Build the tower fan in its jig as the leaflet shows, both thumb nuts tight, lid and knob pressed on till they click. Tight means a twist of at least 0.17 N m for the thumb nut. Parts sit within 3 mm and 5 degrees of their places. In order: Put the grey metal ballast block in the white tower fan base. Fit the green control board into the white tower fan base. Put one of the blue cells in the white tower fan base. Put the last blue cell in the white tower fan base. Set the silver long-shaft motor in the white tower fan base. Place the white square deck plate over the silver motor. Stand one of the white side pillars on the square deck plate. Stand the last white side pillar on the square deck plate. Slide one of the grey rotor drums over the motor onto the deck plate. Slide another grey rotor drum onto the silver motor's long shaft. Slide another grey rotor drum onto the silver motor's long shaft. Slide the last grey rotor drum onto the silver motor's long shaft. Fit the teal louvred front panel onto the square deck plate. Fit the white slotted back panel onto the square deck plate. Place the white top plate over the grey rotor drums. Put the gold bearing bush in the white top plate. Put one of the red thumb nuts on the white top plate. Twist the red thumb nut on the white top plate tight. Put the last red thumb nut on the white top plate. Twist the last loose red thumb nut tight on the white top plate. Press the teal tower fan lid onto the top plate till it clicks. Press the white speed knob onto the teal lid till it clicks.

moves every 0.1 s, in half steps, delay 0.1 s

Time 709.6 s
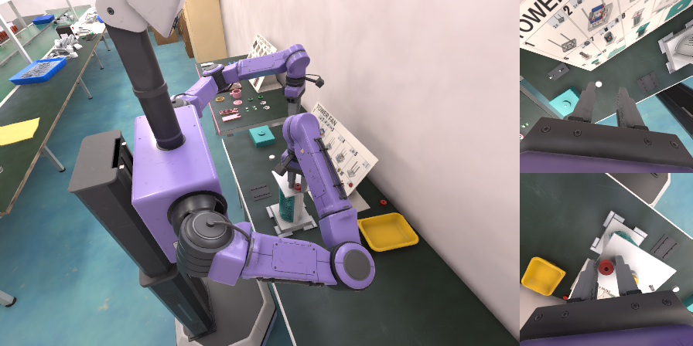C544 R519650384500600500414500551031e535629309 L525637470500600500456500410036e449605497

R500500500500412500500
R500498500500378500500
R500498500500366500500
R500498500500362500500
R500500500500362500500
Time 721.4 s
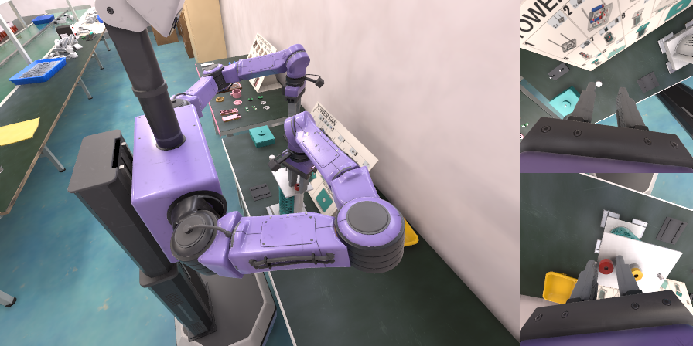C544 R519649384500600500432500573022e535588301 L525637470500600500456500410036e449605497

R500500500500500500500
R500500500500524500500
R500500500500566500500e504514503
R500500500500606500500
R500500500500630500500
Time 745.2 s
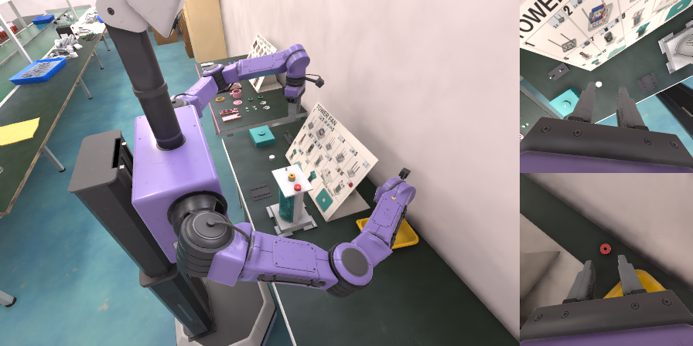C544 R603690398525582551590500456039e534632308 L525637470500600500456500410036e449605497

hold
R500500500
R505508509500502500496
R512524523
R518542538
R523552547
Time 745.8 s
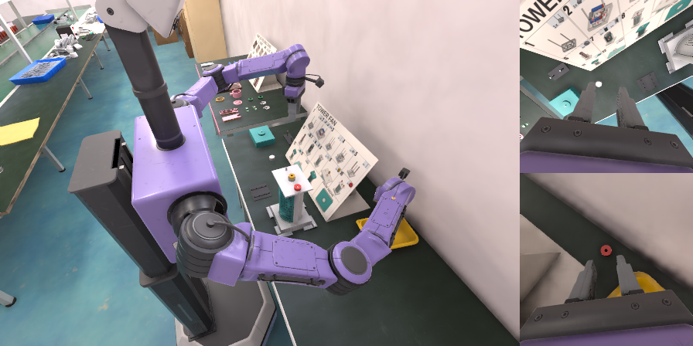C544 R604691399525582552590500456035e534632310 L525637470500600500456500410036e449605497

R522550545500500500500
R518542538
R511528526
R507516512
hold
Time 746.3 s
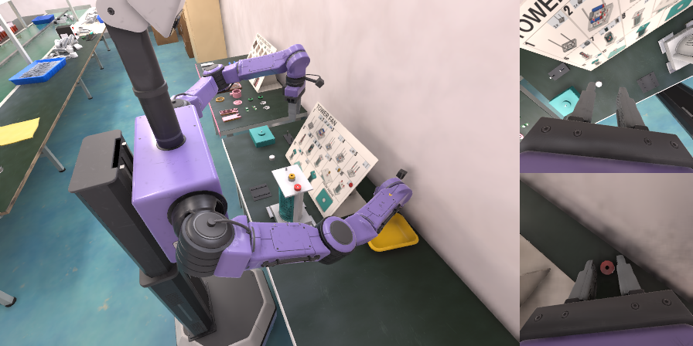C544 R608701408525582552590500456035e531634330 L525637470500600500456500410036e449605497

hold
hold
hold
R500500500500500500466
hold
hold
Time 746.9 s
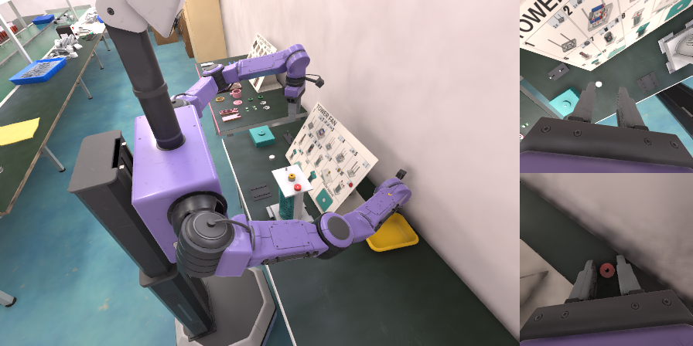C544 R608702408525582552590500456023e531634330 L525637470500600500456500410036e449605497

hold
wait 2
R497468495
R495436487
R490402473500498500500
R482386462
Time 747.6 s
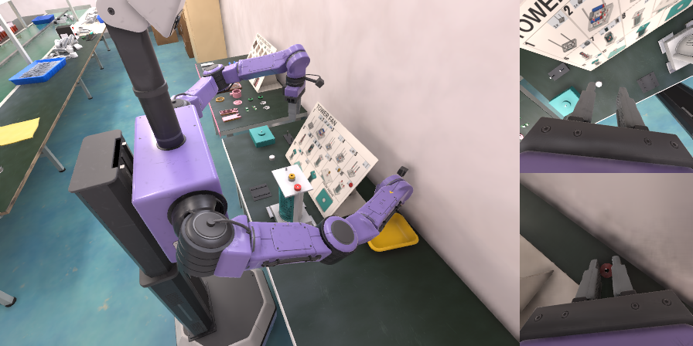C544 R608696407526582552590500456022e532633326 L525637470500600499456500410036e449605497

R478376455501496502500
R477374451501496502500e513456409
R478374450
R479374452500496500500
R479372452498496501500
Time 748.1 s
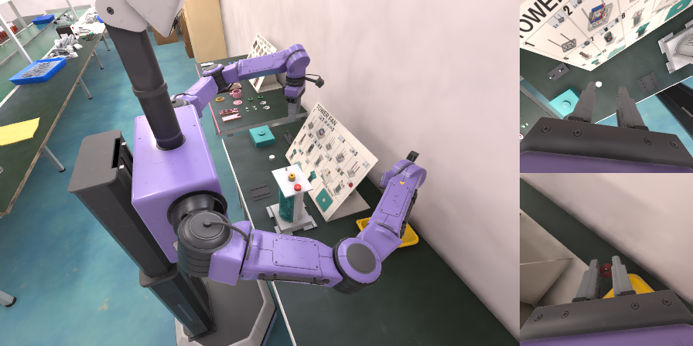C544 R604668397525581553591500458022e536622304 L525637470500600500456500410036e449605497

R477372453498496501500
R471374454499494503500
R459380456501492502500
R431404464501488502500
R402428473501486502500
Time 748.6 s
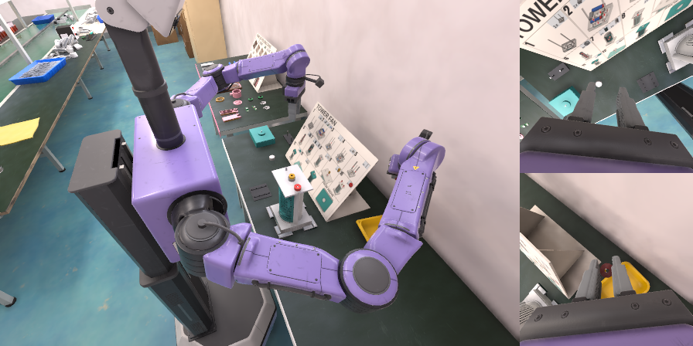C544 R597643388522581553592500462022e535611292 L525637470500600500456500410036e449605497

R377460486498482501500e477492435
R366480494498480501500e477504444
R360494500498478501500
R360500500499478503500
R358500500501478502500
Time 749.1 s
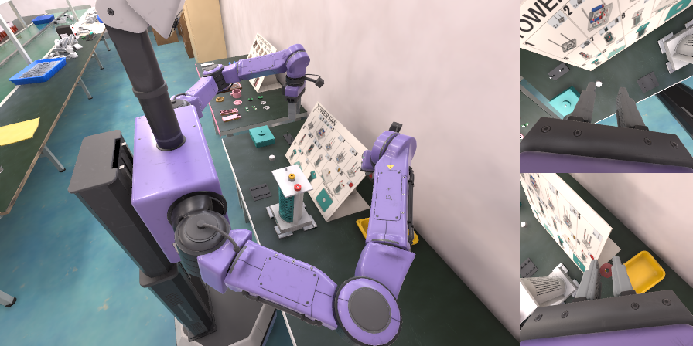C544 R573638386516582555596499473022e531611282 L525637470500600500456500410036e449605497

R358502500501478502500
R358500500501478502500
R359500502499478503500
R360500504499478503500e492502489
R361500510498478501500e500504500
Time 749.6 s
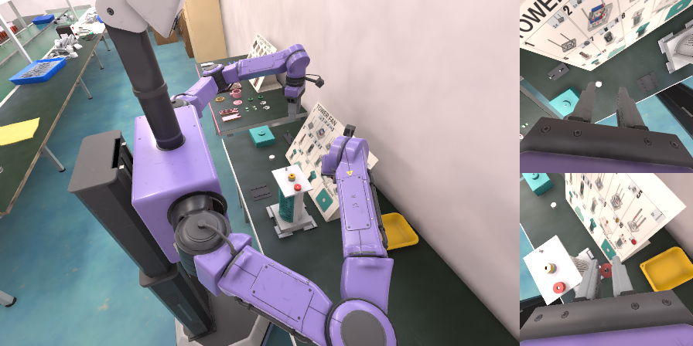C544 R541638386507582557599500489022e527611273 L525637470500600500456500410036e449605497

R368500529498480501500
R379500553500482500500
R399498583501484502500
R422498600501486502500
R446498599
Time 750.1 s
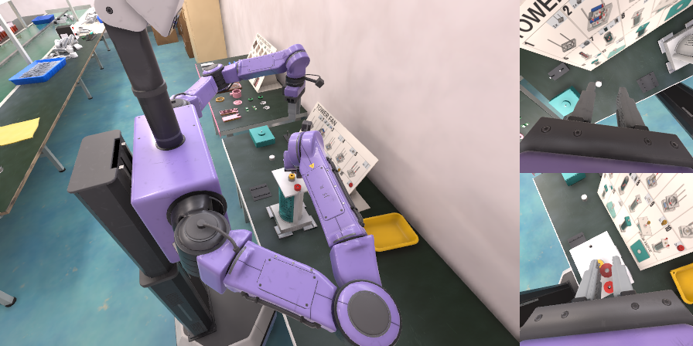C544 R519638395500582557600500501022e531611281 L525637470500600500456500410036e449605497

R460498582500494500500
R477498551
hold
hold
hold
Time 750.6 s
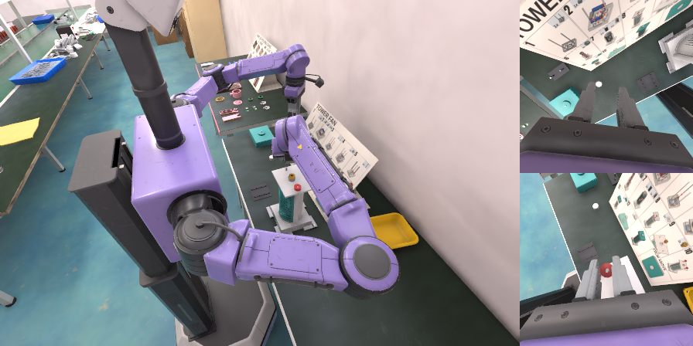C544 R512638409498582557600500504022e537609298 L525637470500600500456500410036e449605498

hold
hold
R500518500
R500536500e498526496
R499546498
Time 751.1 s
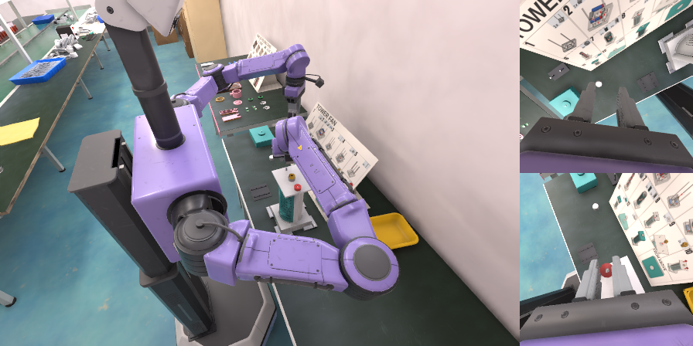C544 R512640409498582557600500504022e537611298 L525637470500600500456500410036e449605498

R500540500
R500530500
R500520500
R499512498
hold
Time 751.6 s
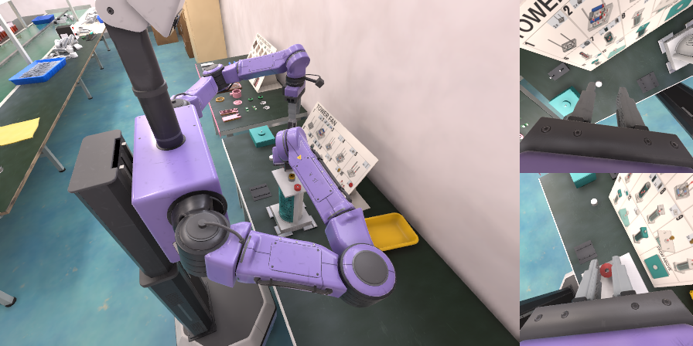C544 R512646408498582557600500504022e536615297 L525637470500600500456500410036e449605497

R500504500
hold
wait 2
R500502500
hold
R500504500
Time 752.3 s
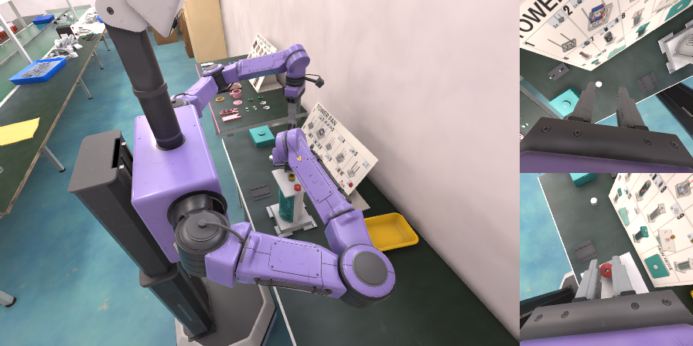C544 R512647408498582557600500504022e536615297 L525637470500600500456500410036e449605497

hold
hold
hold
R500498500500500500515
R500498500500500500510
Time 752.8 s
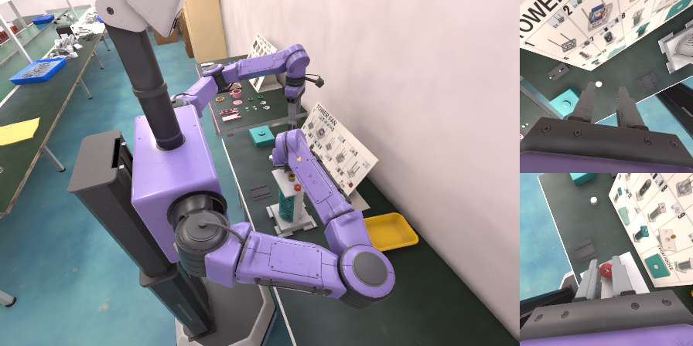C544 R512647408498582557600500504033e536615297 L525637470500600500456500410036e449605497

hold
R500500500
hold
R500502500493500499500
R499504498484500499500
R499504498472500499500
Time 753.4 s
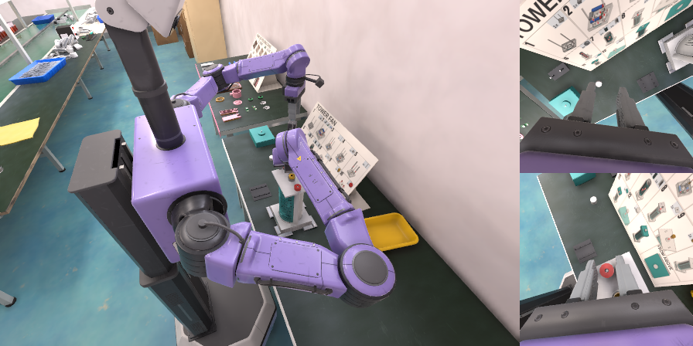C544 R512647408498584555600500504032e537614299 L525637470500600500456500410036e449605497

R501504497465500498500
R500506496459500499500
R499504494456500498500
R499504494456500498500
R499502494456500498500
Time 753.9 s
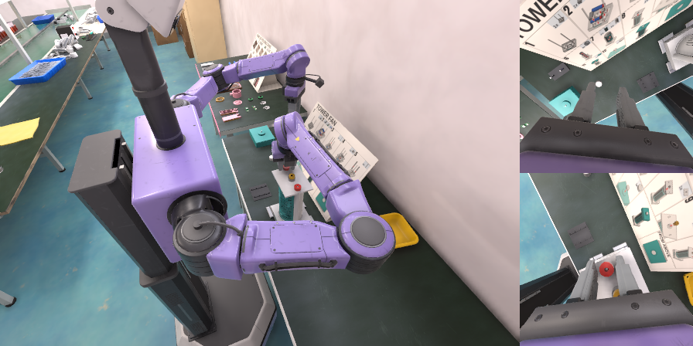C544 R512648407499596529600500504032e538603312 L525637470500600500456500410036e449605497

R500502496458500497500
R500502496461500498500
R500502496468500499500
R500500496475500500500
hold
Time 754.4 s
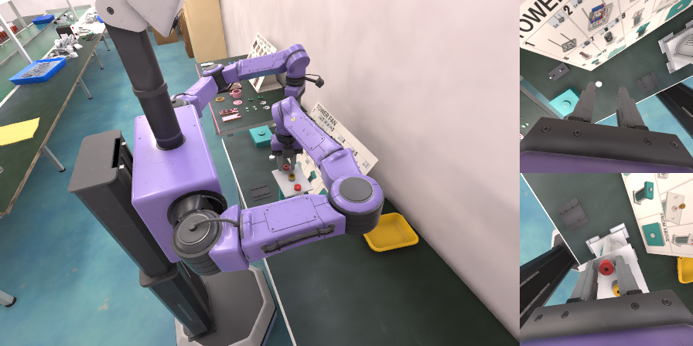C544 R512649407499600503600500504032e536595324 L525637470500600500456500410036e449605497

hold
hold
hold
R500502500499500498468
R500504500499508498500
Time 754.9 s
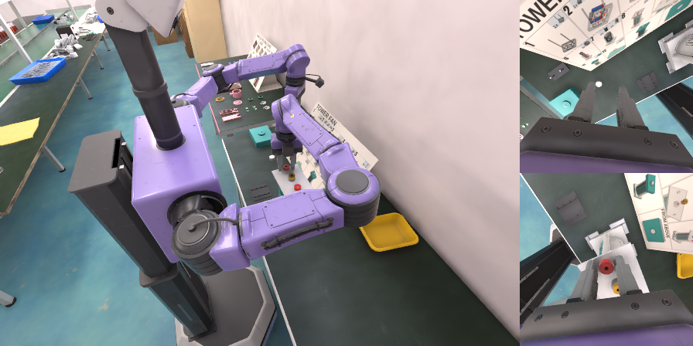C544 R512649406500600500600500504022e536594326 L525637470500600500456500410036e449605497

R500504500500546500500
R500504500500590500500
R500504500500626500500e504530500
R500504500500640500500
R500504500500644500500
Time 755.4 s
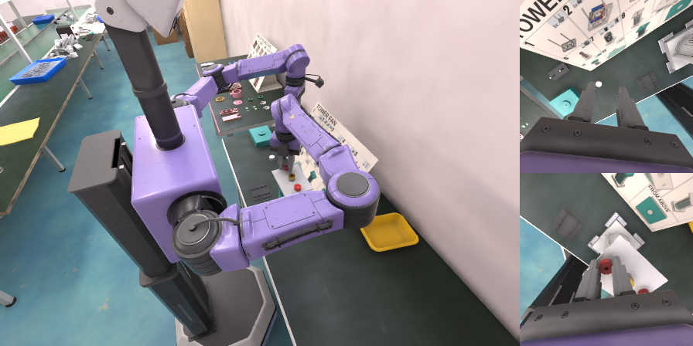C544 R512649406500600500590500456022e536596326 L525637470500600500456500410036e449605497

R500504500500644500500
R500504500500646500500
R500504500500646500500e503546505
R500504500500646500500
R500504500500644500500
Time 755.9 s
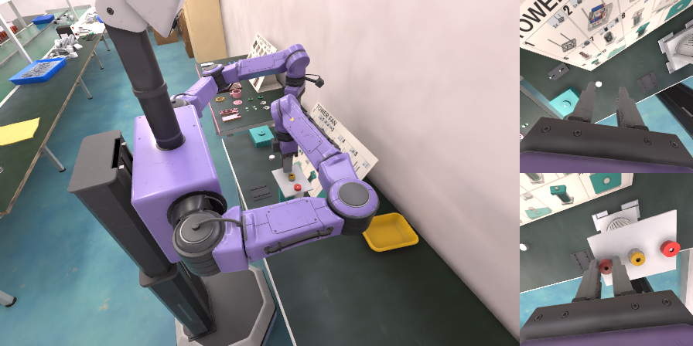C544 R512649406500600500498500400022e537605327 L525637470500600500456500410036e449605498

R500504500500644500500
R500504500501644502500
R500504500501646502500
R500504500500646500500
R500504500500644500500
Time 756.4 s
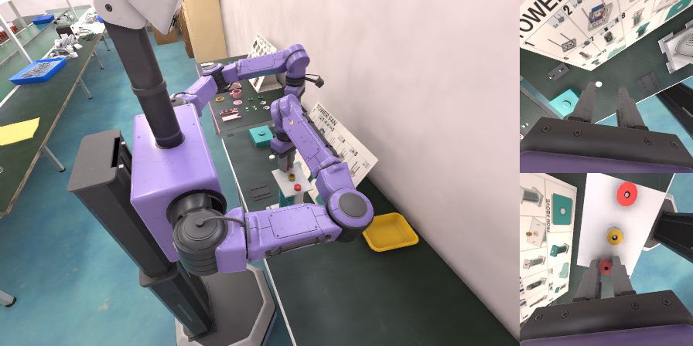C544 R512649406500600500413500451022e536613328 L525637470500600500456500410036e449604498

R500504500500644500500
R500504500500640500500
R500504500500634500500e487558514
R500504500500600500500
R500504500500558500500
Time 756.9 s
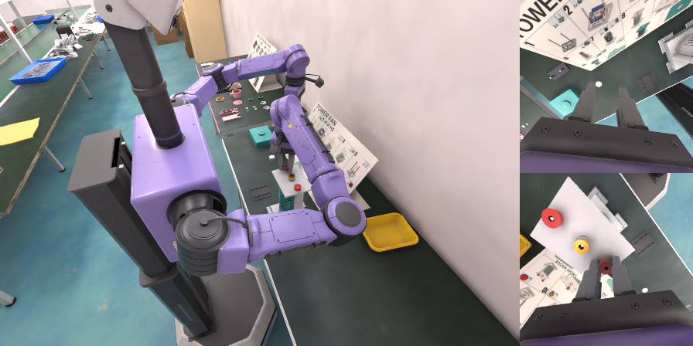C544 R512649406500600500410500543022e534622331 L525637470500600500456500410036e449605498

hold
hold
hold
R500500500
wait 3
R500500500500500500515
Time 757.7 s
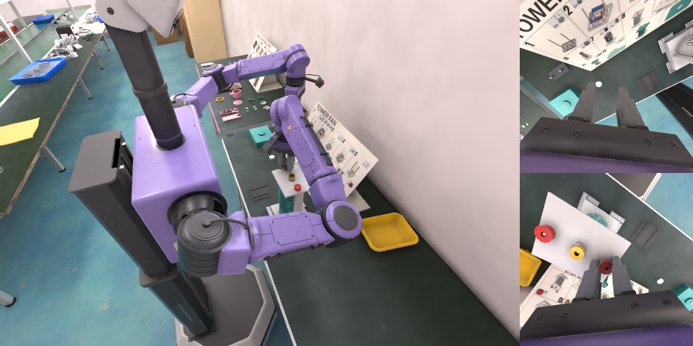C544 R512649406500600500414500551022e534624331 L525637470500600500456500410036e449605498

R500500500500500500510
hold
hold
hold
R500502500500472500500
R500504500500430500500
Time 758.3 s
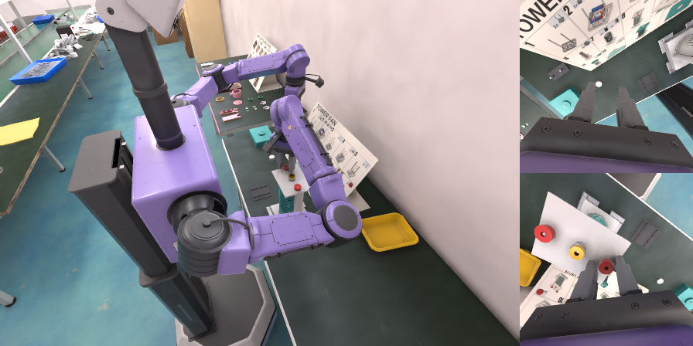C544 R512649406500600500414500551032e534624331 L525637470500600500456500410036e449605497

R500504500500390500500
R500502500500370500500
R500500500500364500500
R500500500500362500500
R500500500501362502500
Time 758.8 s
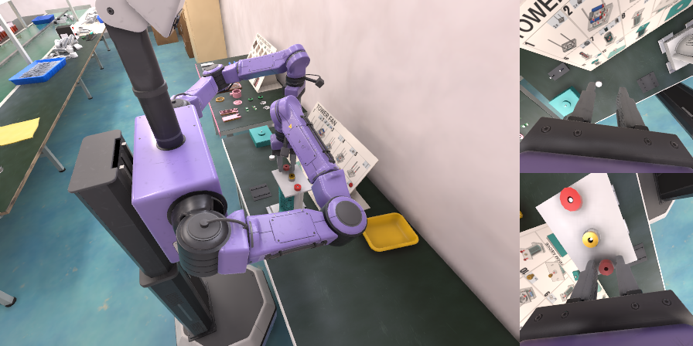C544 R512650407500600500403500474032e536617329 L525637470500600500456500410036e449605497

R499500498501362502500
R500498500500362500500
R500500500500362500500
R500500500500362500500
R500500500500362500500
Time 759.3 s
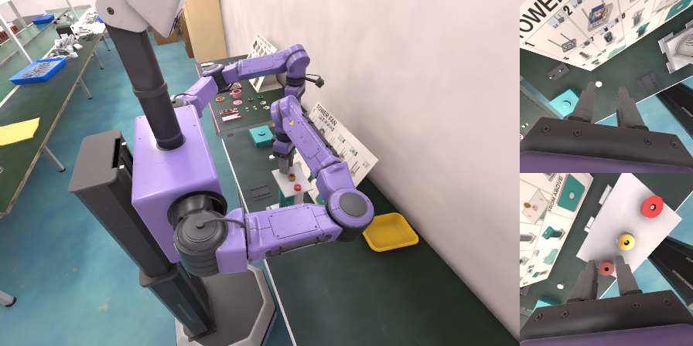C544 R512650407500600500460500408032e537610328 L525637470500600500456500410036e449605497

R500498500500362500500
R499500498500362500500
R499500498500362500500
R499500498500362500500e499472494
R500500500500362500500
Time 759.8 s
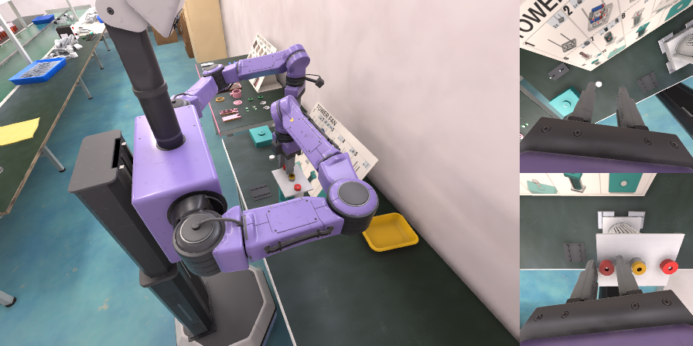C544 R512650406500600500564499423032e537600327 L525637470500600500456500410036e449605497

R500498500501362502500
R502500499501362502500
R502498499500362500500
R500500500500362500500
R500500500500362500500
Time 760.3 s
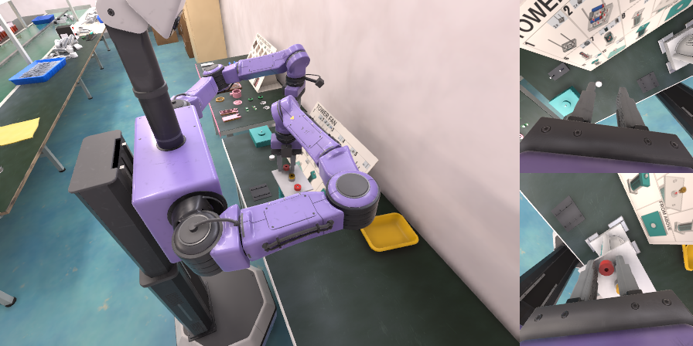C544 R512650406500600500599500512032e536594326 L525637470500600500456500410036e449605497

R500500500500362500500e497482499
R500500500500362500500
R500500500500362500500
R500500500500362500500
R500500500500362500500
